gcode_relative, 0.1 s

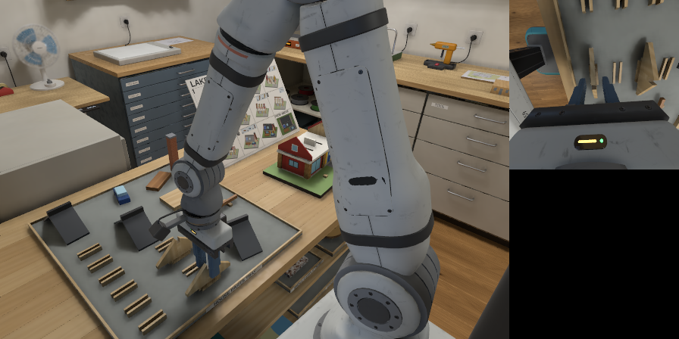R 374 83 54, 0 0 -100, 100 8 0, 30. Base. Camera -56 345 585, 63 -57 -52, -67 -74 1

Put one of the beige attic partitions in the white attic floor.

G4 P0
